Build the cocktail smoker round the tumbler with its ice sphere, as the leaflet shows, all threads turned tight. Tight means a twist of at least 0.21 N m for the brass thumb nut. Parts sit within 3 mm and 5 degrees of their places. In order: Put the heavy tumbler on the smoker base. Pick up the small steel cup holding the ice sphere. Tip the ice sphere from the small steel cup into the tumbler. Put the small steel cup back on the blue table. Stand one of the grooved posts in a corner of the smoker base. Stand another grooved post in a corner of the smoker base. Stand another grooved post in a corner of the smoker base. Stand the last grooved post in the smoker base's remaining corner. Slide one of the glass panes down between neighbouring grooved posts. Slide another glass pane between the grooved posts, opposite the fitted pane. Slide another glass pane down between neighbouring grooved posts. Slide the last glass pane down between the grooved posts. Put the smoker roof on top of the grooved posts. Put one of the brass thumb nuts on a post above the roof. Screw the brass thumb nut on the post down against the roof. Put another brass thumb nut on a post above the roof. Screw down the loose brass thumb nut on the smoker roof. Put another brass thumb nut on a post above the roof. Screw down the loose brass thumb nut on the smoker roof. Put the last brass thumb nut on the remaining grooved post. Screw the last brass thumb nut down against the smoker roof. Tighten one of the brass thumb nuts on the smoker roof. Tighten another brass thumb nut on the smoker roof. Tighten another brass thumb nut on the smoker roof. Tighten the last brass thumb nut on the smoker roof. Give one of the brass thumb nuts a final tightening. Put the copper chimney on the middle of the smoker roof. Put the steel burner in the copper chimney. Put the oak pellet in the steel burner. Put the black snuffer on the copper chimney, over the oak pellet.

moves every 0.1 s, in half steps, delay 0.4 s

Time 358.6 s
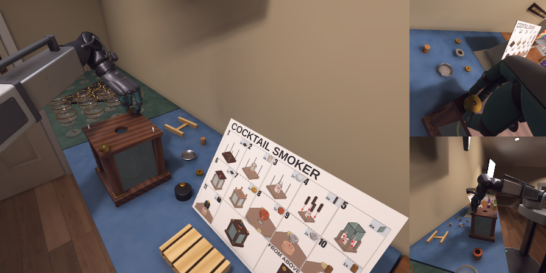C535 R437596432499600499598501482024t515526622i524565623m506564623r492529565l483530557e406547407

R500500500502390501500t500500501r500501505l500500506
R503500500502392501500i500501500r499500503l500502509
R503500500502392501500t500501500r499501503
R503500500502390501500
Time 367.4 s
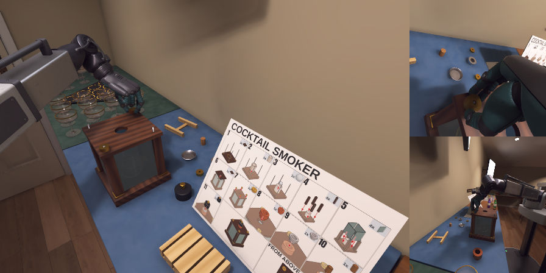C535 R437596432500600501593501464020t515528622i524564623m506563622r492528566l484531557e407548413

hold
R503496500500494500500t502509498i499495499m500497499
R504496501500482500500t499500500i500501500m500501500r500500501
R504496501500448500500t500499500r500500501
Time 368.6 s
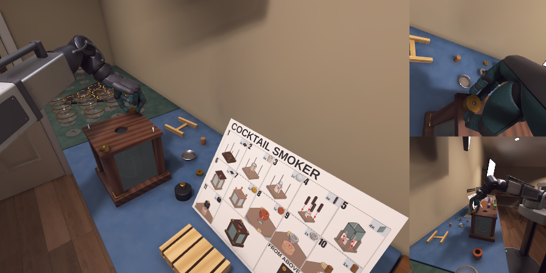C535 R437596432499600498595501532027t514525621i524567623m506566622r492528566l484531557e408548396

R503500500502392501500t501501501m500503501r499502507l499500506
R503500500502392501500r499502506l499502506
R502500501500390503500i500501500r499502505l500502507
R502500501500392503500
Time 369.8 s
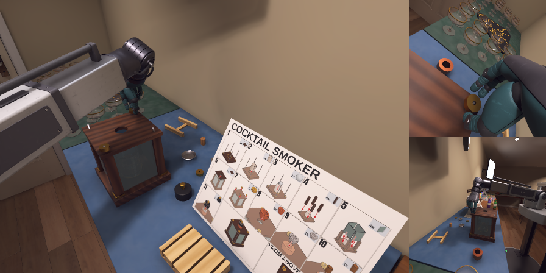C535 R437596433501600500439500579034t515523622i524572623m506572623r491531578l482532570e445548391

Rm500495500
Rt500505500m500495500
Rt500500499i500496500m500495500
Ri500496500
R502500501500508500500i500496500m500498500
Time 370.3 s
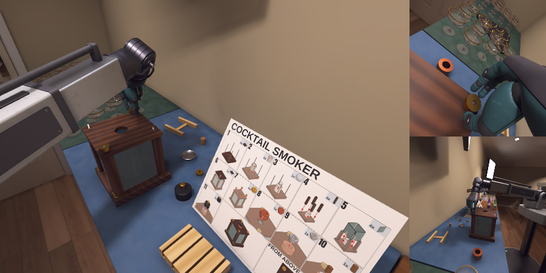C535 R437596433500600500439500579029t515526622i524570623m506569623r491531578l482532570e445548391

R502502501500546500500t500505499i499500500
R501502498499588502500t501511497i499499499m500496498r500499497l501500498
R502500497500608500500t501513497i499497499m500495498r500499496l502499496
R501498498501608498500t502513497i499495499m499494498r500499496
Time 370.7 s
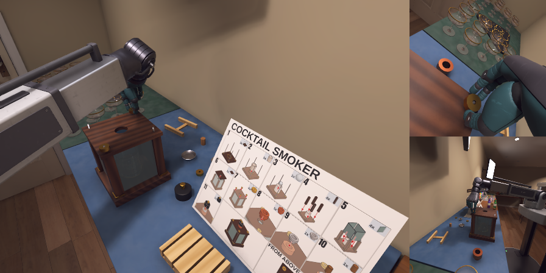C535 R437596433500600500440500580024t515526622i524566623m506564623r491531578l482532570e445548390

R500498500501608498500t503513497i499494499m499492497r500499496l502499496
R502498501503610500500t503515495i499493498m499491496r500499496l501499496
R502496501501612498500t504516495i499492498m500490496r500499496l501499496
R502496501501612498500t504517494m500491496r500499496l501499496
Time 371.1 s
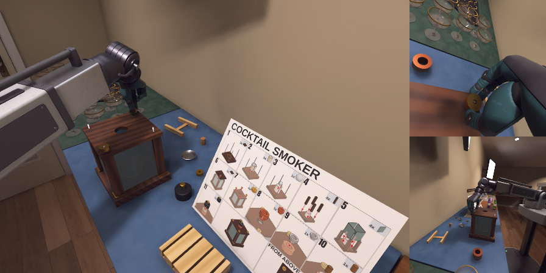C535 R437596433500600499499501600021t514529621i523566623m507564623r492531576l483532567e429548382

R502496501501610498500r500499496l501500496
R502496501501612498500m500492497r500499496
R502496501498612499500r500499496
R503496500498610499500r500499496l500500498
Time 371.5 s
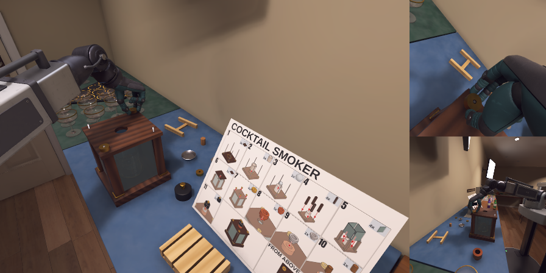C535 R437596432499600499572502570020t514529622i523565622m506563622r492529572l483530562e413548388

R504496501498612499500
R503496500498604499500
R504494501497566500500r500501497l500501500
R504494501
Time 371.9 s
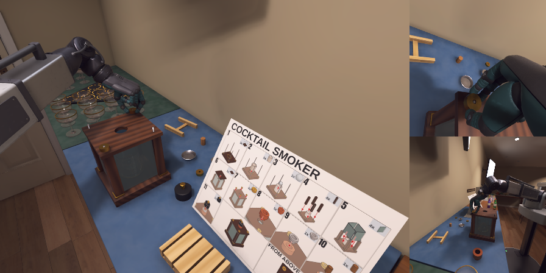C535 R437596432499600500600501495020t514529622i523565622m506563623r492528568l484530559e406548407

hold
R503496500500502500500
hold
hold
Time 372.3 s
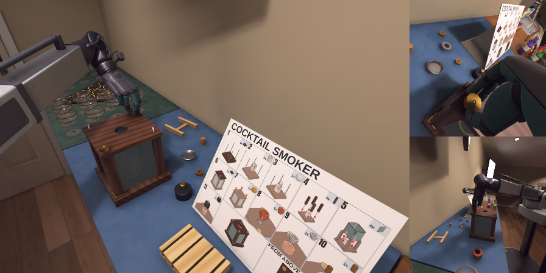C535 R437596432500600500580500440020t514529622i523565622m506563623r492528565l483531557e409548421

R504496501500494500500t503513496i500495499m500494497
R504496501500482500500t501504499i500498500m500498499
R504496501500446500500t500499500i500501500m500501500r500500501
R506496502500412500500r500500501
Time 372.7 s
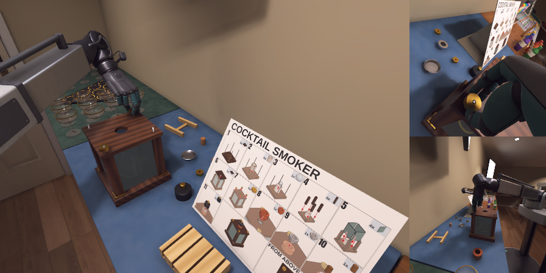C535 R437596432500600500579500439020t514529622i523565622m506563623r492529564l483531557e409548421

R503498500500396500500t499500500i500501500m500501500r500500499
R503500500500392500500t499500500i500502500m500501500r500500499
R503500500500392500500t500498499i500504500m500503500
R503500500501392498500t500496499i500504500m500504500
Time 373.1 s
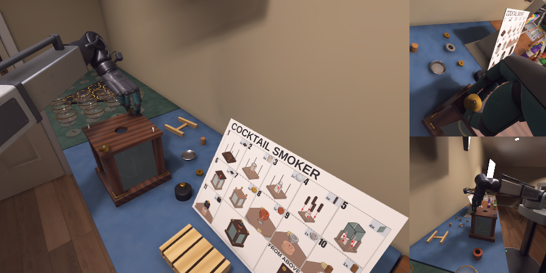C535 R437596432499600500593500464023t514527622i523565623m506564623r492529565l483531557e406548412

R502502501503392500500i500502500
R502502501502392501500t500498500i500501500m500504500r500500503l500499504
R503500500502392501500t501500500i500501500m500503500r499501506l500500504
R502498501502392501500t501500501i500502500l499501509
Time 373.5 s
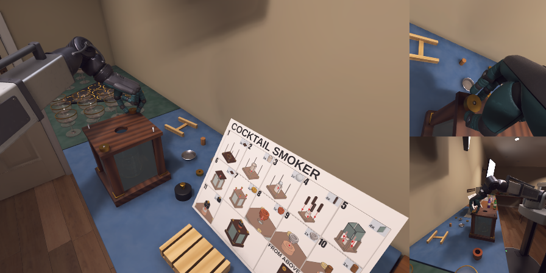C535 R437596432500600498591501542027t514525622i523568623m506567623r492529565l483531557e410548391

R502498501502390501500l500501506
R503500500500392503500m500501500r500501503l500500506
R503500500500392503500r500501503l500500505
R502500501500400503500r500501503l500501506
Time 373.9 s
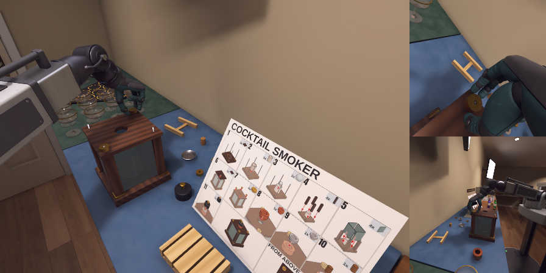C535 R437596433501600499533501594033t514523621i523570623m506571623r492529569l483531560e425548382

R503498502500436503500r500501503l500502504
R503498500500476503500r500501503l500501502
Rl500501502
R503500500
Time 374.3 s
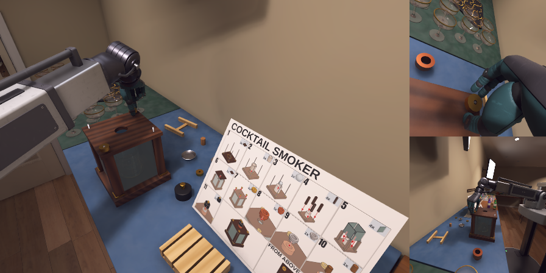C535 R437596433502600500455501589034t514522622i523572623m506572623r492530574l482531567e443548389

R503500500499500502500t501503500i500501500m500498500
R503500500t501506500i500498500m500495500
Ri500494500
Rt500505500i500492500m500495500
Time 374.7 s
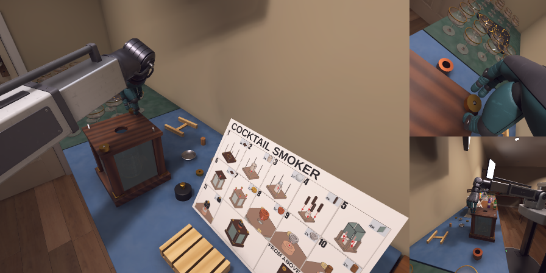C535 R437596433501600500439500579035t514522622i523572623m506572623r492532578l482532570e445548391

Rt500500499i500498500m500495500
Ri500497500
R502500501500508500500t500505498i500501500m500499499l501500500
R503500500500546500500t501512497i500497499m500497498r500499496l501499497
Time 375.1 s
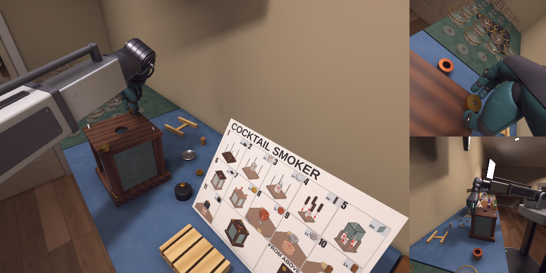C535 R437596433500600500439500579027t515527622i523568623m506568623r492532578l481532571e445548391

R503500500500586500500l502499496
R501500498500606500500t502512497i499495499m500496499r500499496
R500498500501612498500t503513496i499494499m499495498r500499496l502500496
R500498500501610498500t503514496i499493499m499494498r500499496l502499496
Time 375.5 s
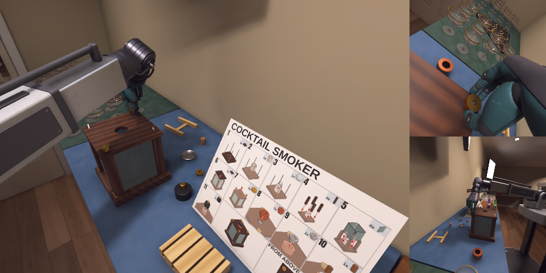C535 R437596433500600500445501583023t515527622i524566623m506564623r492532578l482532571e443548388

R502498501503610500500t503516495i499492498m499493497r500499496
R502498501503612500500m500493497r500499496l501499496
R502498501501612498500t504517494r500499496l501499496
R502498501500610497500r500499496
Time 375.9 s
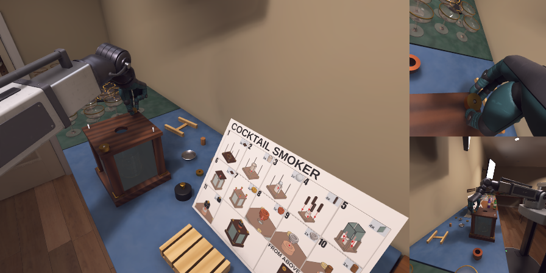C535 R437596432500600498519502598021t514529621i524566622m506564622r492530574l483531566e425548382

R503496500500610497500r500499496l500500498
R504496501498610499500r500499496
R504496501500612500500
R503496500500612500500r499500497l500501499
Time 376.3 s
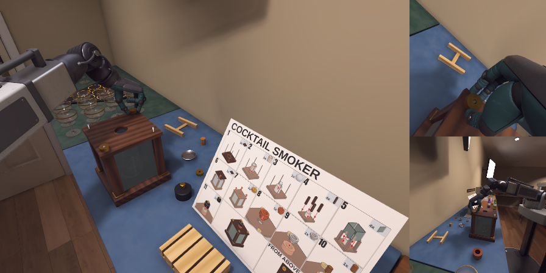C535 R437596432499600500585501553020t514529621i524565622m506564622r492529569l484530560e409548392

R503496500498604499500
R504496501496564499500
R504496501497524500500m500494498r500501497l501501500
hold
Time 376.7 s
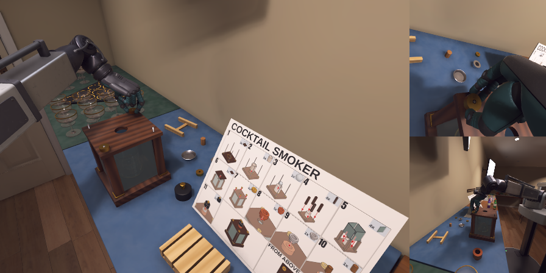C535 R437596432499600501597501474020t514529621i524565622m506564622r492528566l483530558e407548413

hold
R506496499500496500500t503513496i499494499m500495498r500500499
R506496499500484500500t501504499i500498500m500498500r499500500l500500501
R506496499500448500500t500499500i500501500m500501500r500500501
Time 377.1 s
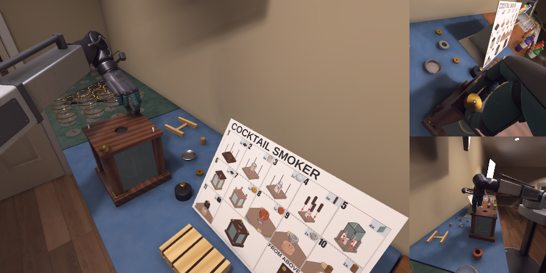C535 R437596432500600500580500440020t514529621i524565622m506564622r492529565l483531557e409548421

R504498501500412500500
R503498500500394500500i500502500m500501500
R503500500500392500500t499501500i500502500m500501500r500500499
R503500500501392498500t499498499i500504500m500503500
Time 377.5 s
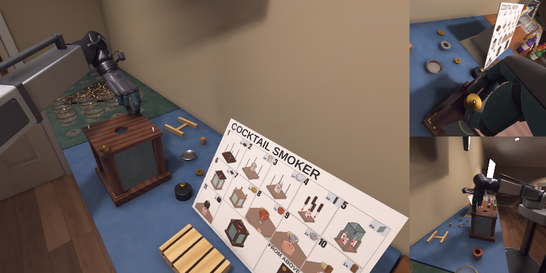C535 R437596432500600500585501448022t514528622i524565622m506564622r492529564l483531557e407548416

R503500500501392498500i500503500m500504500
R502500501500390500500t499498499i500501500m500503500
R502500501502390501500t500498500m500503500r500500503l500499504
R502500501502392501500i500501500m500503500r499501507l500500504
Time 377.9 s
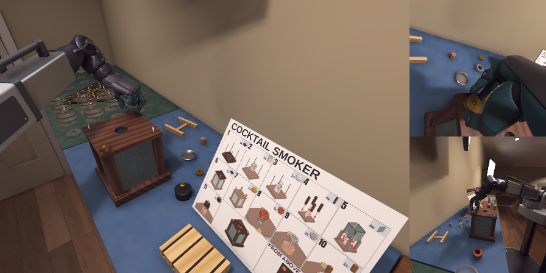C535 R437596432499600499598501522025t515526622i524567622m506566622r492529565l483531557e408548396

R503500500502392501500t501499501i500502501r499501506l500501509
R503500500502392501500i500503501m500502501l500501505
R503498500502392501500r500501507l500501508
R502498501500392503500i500501500r500500505
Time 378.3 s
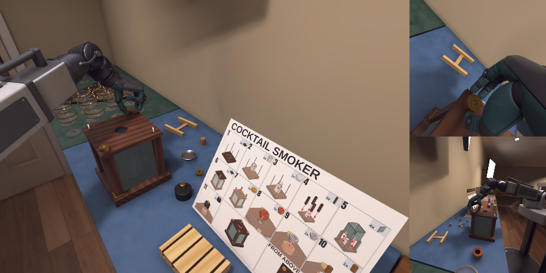C535 R437596433500600498551502586031t514524621i524569622m506570622r492529567l483531559e421548383

R502500501500398503500r500501503
R504500501502434504500r500501502
Rl500501502
R501498498499496502500
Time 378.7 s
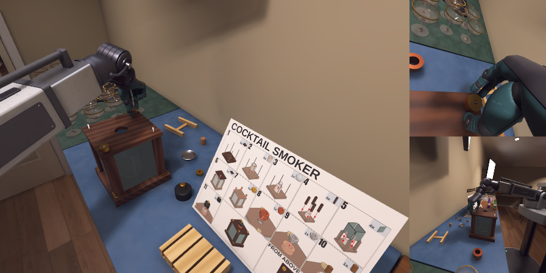C535 R437596433502600499474502596034t515523622i524572623m506572623r492530575l482531566e439548386

hold
Rt500502500i500497500m500498500
Rt500505500i500493500m500494500
Rt500505500
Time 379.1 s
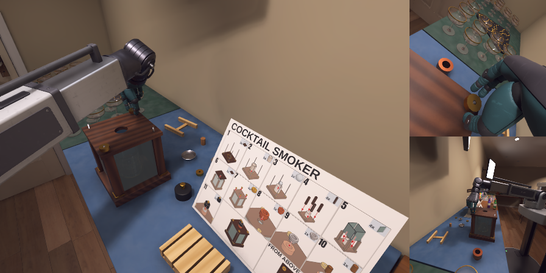C535 R437596433500600500439500579034t515523622i524572623m506572623r492531578l482532570e445548391

Rt500505500i500494500m500494500
Rt500501500i500497500m500499500
Rt501506498i499496499m500497499r500499498l500500499
R502500501500508500500t501512496i499493499m500495498r500499496l501499496
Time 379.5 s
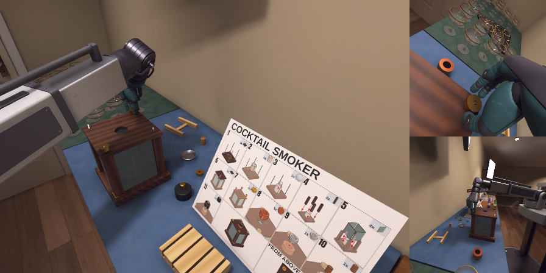C535 R437596433500600500439500579028t515526622i524568623m506569623r492531579l482532570e445548391

R503500500500548500500t502516495i499492498m500493497
R503500500500588500500m500495498r500499496l502499496
R503500500500604500500t502516495i498492498m500495498r500499496l502500496
R503500500503610500500i498491498r500499496
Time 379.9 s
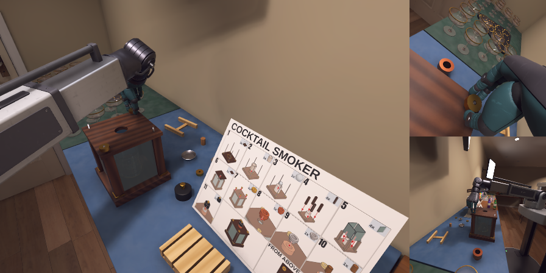C535 R437596433500600500439501579023t515527622i524564623m506565623r492531578l482532570e445548391

R503500500501610498500r500499496l501499496
R503498500501610498500r500499496l500499496
R503498500501610498500
R503498500501612498500t503515495r500499496l500500497
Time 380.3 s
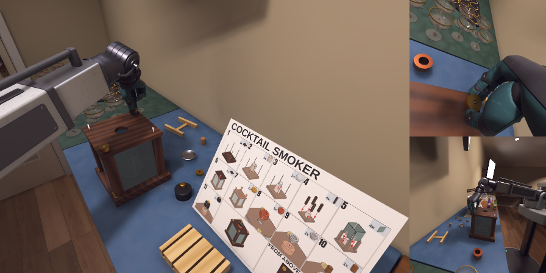C535 R437596433500600498498502600020t514529622i524564623m506564622r492530573l483531564e429548382

R503498500500612497500m499494497r500499496
R503498500498612499500
R504498498498612499500t503514496r500500496l500501499
R504498498498612499500
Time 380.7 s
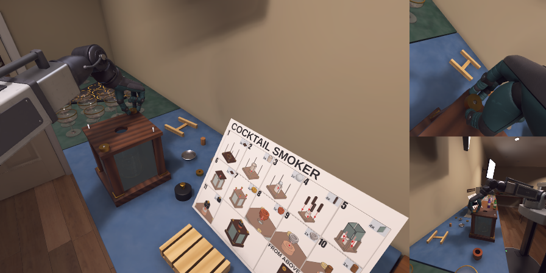C535 R437596432499600500572501570020t514529621i524564623m506565622r492529569l483530560e412548388

R502496497498610499500t503515495
R501496498497602500500
R501496498497566500500t502516494m500496499r500501498l501500500
hold
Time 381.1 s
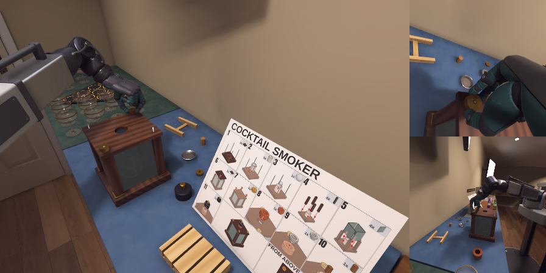C535 R437596432499600501600501494020t515529622i524564623m505564621r492528566l483531557e406548407

hold
hold
R502496497499496502500t501508498i499495499m500498499r500500499
R504498498499484502500t500500501i500499500m500500499r500499500
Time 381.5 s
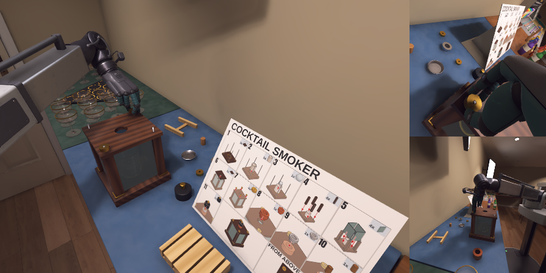C535 R437596432500600501580500440020t515529622i524564623m505563622r492529565l483531557e409548421

R504498498500448500500t500499500i500501500m500501500r500499500
R503498500500412500500i500501500r499500500
R501500498500394500500t499500499i500502500m500501500r500501500
R502500501500390500500m500502500
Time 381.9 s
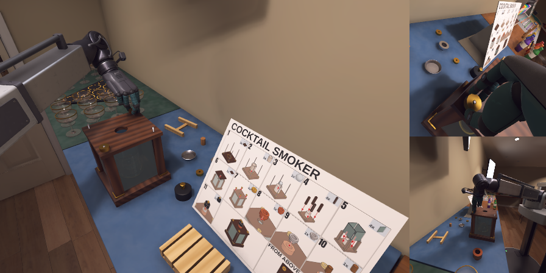C535 R437596432500600500581500442021t515528622i524564623m505563622r492529564l483531556e408548420

R502500501500390500500t500496500i500506500m500505501l500500501
R502500501500390500500t500496500i500508500m500506501r499501506l499500502
R502500501503392500500t500497500i500506500m501505501r499501507l499500508
R503500500503390500500t500499500i500502499r499500505l499501511
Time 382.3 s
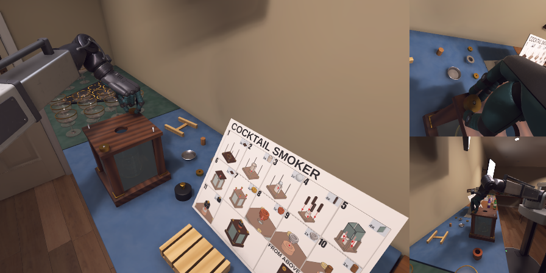C535 R437596432499600499600501502024t515526622i524566623m505565622r492529565l483531556e406548401

R503500500502392501500r499501507l500501508
R502500501502392501500m500501500r500501506l500501504
R503500502502392501500r500501503l500501502
R504500501502390501500r500501502l500501502
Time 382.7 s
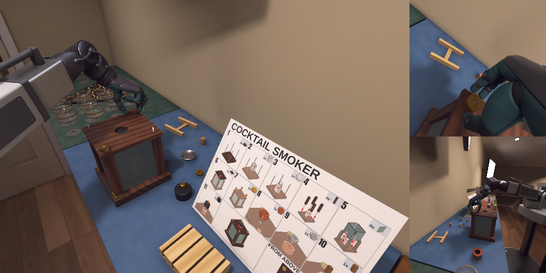C535 R437596433500600499567501574034t515523622i524573624m506571623r492530571l483531561e417548384

R504500501500390503500l500500504
R502498501500398503500
R502498501500436503500
R503500500500474503500
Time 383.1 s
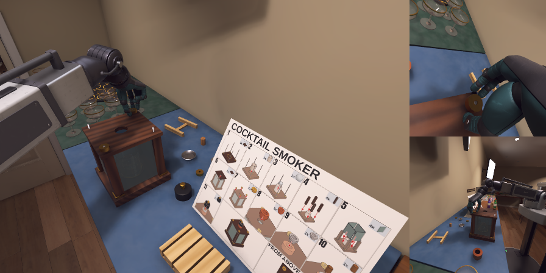C535 R437596433501600499493501600034t515522622i524572623m506572623r492531577l482532567e434548384

hold
hold
Rt500502500m500499500
Rt500505500i500496500m500496500
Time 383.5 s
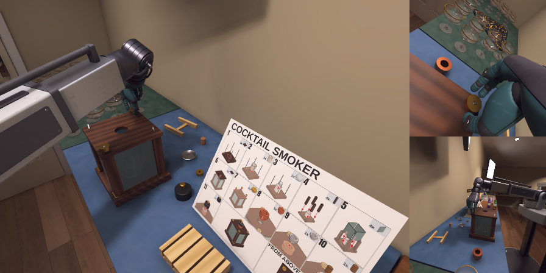C535 R437596433501600500439500579035t515523622i524572623m506572623r491531578l482532570e445548391

hold
Rt500504500m500496500
R503498500500502500500t500499500i500496500m500496500
R503498500500510500500t500499500m500496500
R502500501500546500500i500496500
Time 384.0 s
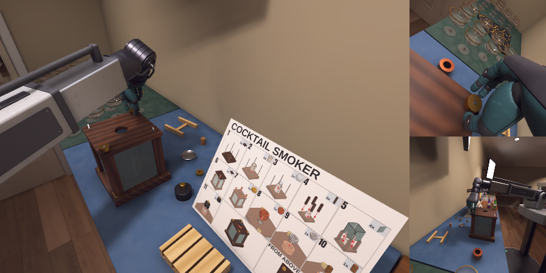C535 R437596433500600500439500579030t515525622i524570623m506570623r491531578l482532570e445548391

R503500500500586500500t501504499i499500500m500499500
R501500498501604498500t501512497i499497499m500496498r500499497l501500498
R501500498501608498500t502518495i499493498m500493497r500499496l502499496
R503498500501610498500t502518494i499492498m500491496
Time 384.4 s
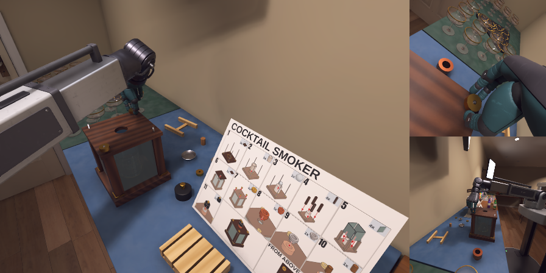C535 R437596433500600499445500584025t515525622i524566623m506565623r491531578l482532570e443548388

R502498501501610498500i499492498r500499496l502499496
R502498501501610498500t503516495r500499496l501499496
R503496500501610498500r500499496l501499496
R503496500501610498500t504516495r500499496l501499496
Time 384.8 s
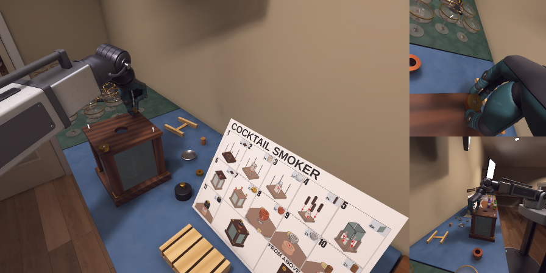C535 R437597432500600499519501598021t514529621i524565622m506564622r492531576l483531568e425549382

R503496500501610498500r500499496l501500497
R503496500500612497500
R503496500498612499500m499492497r500499496l500501498
R503496500498612499500
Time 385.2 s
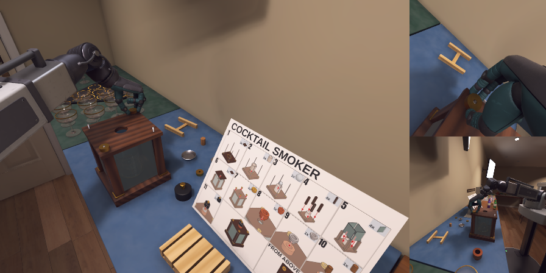C535 R437597432499600499584501554020t514529621i524565622m506564622r492529572l483530563e410548392

R501496498497604500500r500499496l500501498
R503496500497564500500
hold
R502496497500504500500t503517494r500501497l500500499
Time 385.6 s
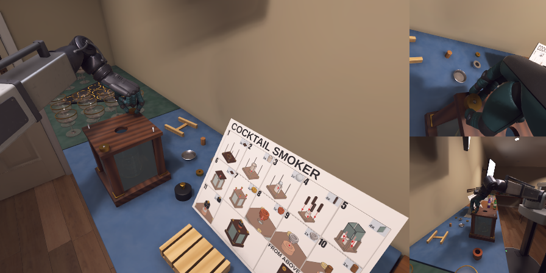C535 R437597432499600501597501474020t515529622i524565622m506564622r492528569l484530559e406548413

R502496497500502500500
hold
Rt502513496i499494499m500495498
R503496500500494500500t501504499i500498500m500498500r500499500
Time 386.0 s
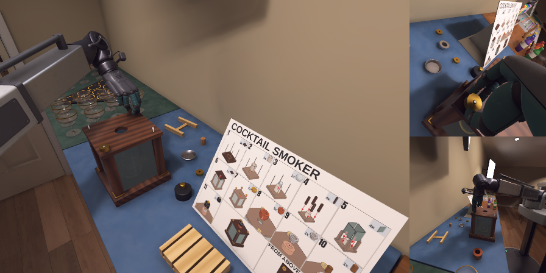C535 R437597432500600500580500440020t515529622i524564622m506563622r492528566l483531557e409548421

R503496500500482500500t500499500i500501500m500501500r500500501
R504496498500448500500
R504498501500412500500i500501500m500501500
R503500500500396500500t500500499i500501500m500501500
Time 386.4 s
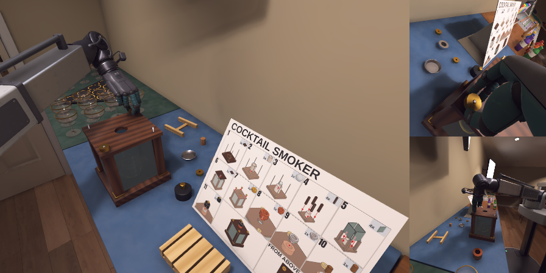C535 R437597432500600500580500440020t515529622i524565623m506563622r492529564l483531556e409548420

R503500500500394500500t500498500i500503500m500503500
R502500501500390500500t500496500i500503500m500504500
R502502501501392498500i500502500
R502502501503392500500t500498500i500502500m500504500r500500503l500501504
